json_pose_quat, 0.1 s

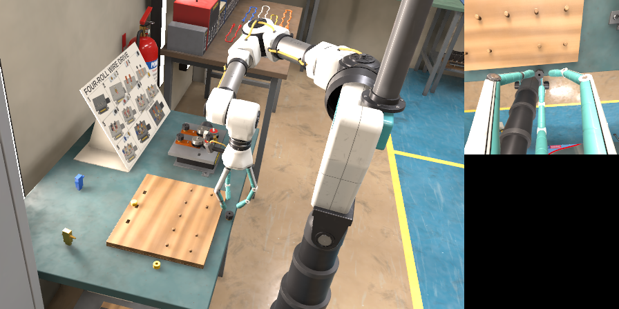R 273 -100 59, 0 0 -100, -49 -87 0, 36, tips 0 -25 199, 21 12 200, -21 12 200. Camera 85 879 918, 17 -80 -57, -95 -29 12
{"arm": {"position": [0.273, -0.100, 0.059], "rotation": [0.002, 0.968, -0.252, -0.001], "gripper": 0.036, "thumb": [0.000, -0.025, 0.199], "index": [0.021, 0.012, 0.200], "middle": [-0.021, 0.012, 0.200]}}

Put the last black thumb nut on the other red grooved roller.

{"arm": {"position": [0.269, -0.094, 0.043], "rotation": [-0.002, 0.978, -0.209, 0.000], "thumb": [0.000, -0.024, 0.199]}}
